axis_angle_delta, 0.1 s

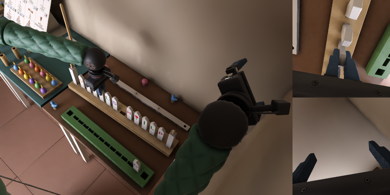R 705 -355 499, 95 -1 -32, -21 -77 -61, 110. L 626 159 96, 0 -1 -100, -100 -5 0, 11. Camera 257 -351 919, 47 33 -82, 63 -78 5

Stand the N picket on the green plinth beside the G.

right position: 0.0 0.0 0.0
left position: 0.1 0.0 1.4; gripper: 0.0
